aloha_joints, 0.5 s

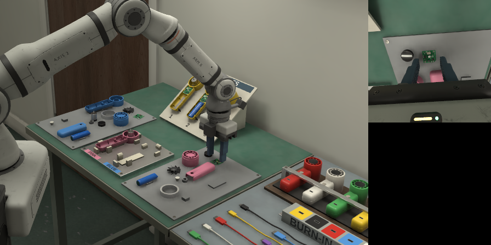R joints 62 61 76 0 43 -15, 361 -575 29, 0 0 -100, -74 -68 0, 41. Torso joints 550. Base. Camera -1230 -451 942, 89 -1 -45, 0 -100 2
[1.089, 1.059, 1.331, 0.002, 0.746, -0.262, 0.38, 0.550, 0.000, 0.000, 0.000]

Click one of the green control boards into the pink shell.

[1.088, 1.088, 1.321, 0.002, 0.728, -0.260, 0.34, 0.550, 0.000, 0.000, 0.000]
